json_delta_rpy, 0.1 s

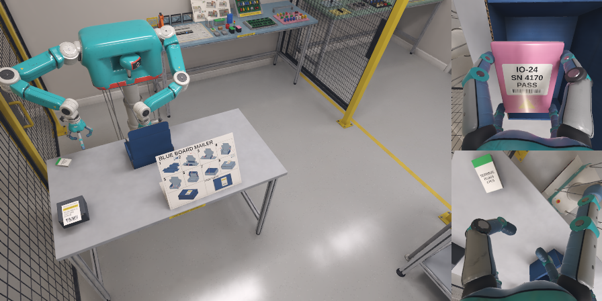R 339 -353 1003, 1 -1 -100, 4 100 -1, 46, tips 0 -29 111, 96 0 109, 0 30 111, -95 0 110. L 433 -17 957, -2 0 -100, 69 72 -1, 124, tips 0 70 123, 67 0 124, 0 -67 124, -68 0 123. Base. Camera 1692 -203 2185, -59 34 -74, 44 89 5

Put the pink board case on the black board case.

{"right": {"position": {"x": 0.3, "y": -0.1, "z": -0.1}}, "left": {"position": {"x": 5.5, "y": -1.0, "z": -19.0}, "grip": 0.86}}
